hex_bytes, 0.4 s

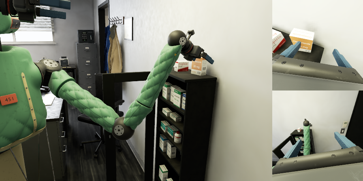R -210 -57 633, 91 11 40, 41 -15 -90, 110. L 346 140 1070, 75 50 44, 51 0 -86, 110. Camera 1591, 0 28 96, 100 -1 0

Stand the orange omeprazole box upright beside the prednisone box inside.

8008017FB8008008000007F77A280180080080000C
